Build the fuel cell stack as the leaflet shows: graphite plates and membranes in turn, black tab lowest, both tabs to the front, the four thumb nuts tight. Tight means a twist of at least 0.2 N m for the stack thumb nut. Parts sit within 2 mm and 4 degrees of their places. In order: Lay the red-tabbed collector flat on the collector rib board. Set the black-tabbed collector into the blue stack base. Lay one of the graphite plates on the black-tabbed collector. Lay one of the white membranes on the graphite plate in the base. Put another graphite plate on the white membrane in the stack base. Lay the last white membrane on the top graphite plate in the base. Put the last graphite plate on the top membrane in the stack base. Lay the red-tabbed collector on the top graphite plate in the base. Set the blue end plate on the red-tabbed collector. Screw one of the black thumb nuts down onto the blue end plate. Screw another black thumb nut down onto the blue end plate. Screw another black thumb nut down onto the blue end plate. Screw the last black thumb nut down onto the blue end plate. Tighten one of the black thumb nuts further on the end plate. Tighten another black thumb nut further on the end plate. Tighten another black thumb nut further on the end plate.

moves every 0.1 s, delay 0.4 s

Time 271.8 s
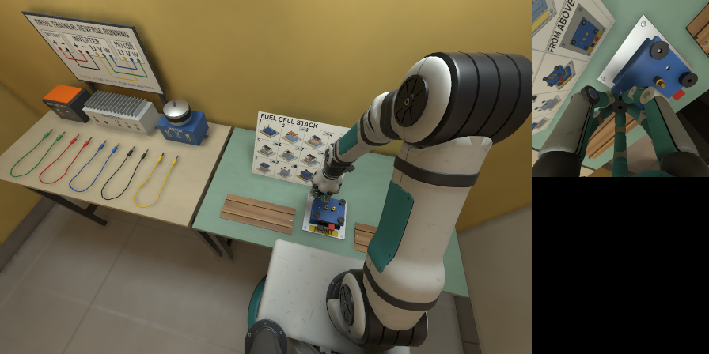C559 R556695348500600500452500412020t500482646i518494646m511514646r489514646l482494646e554543299

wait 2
R500504499
R500508499
R501509499
R501508499
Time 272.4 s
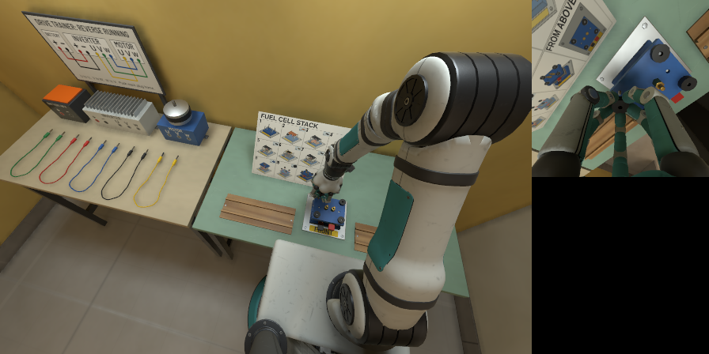C559 R557696347500600500453500412020t500482646i518494646m511514646r489514646l482494646e555543300

R501507499
R500505499
R500504498
R501504498
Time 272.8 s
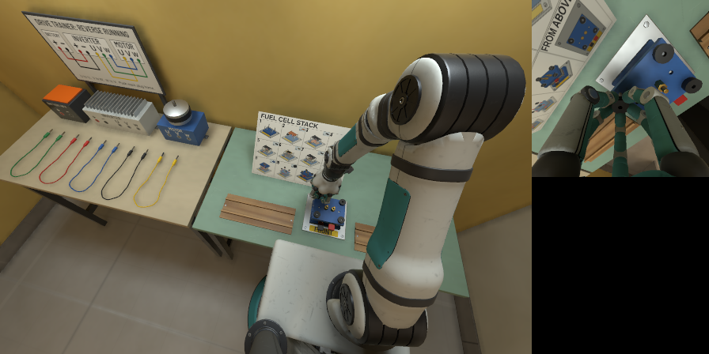C559 R556699347500600500453500412020t500482646i518494646m511514646r489514646l482494646e555545302

R501504499
R501504499
hold
hold
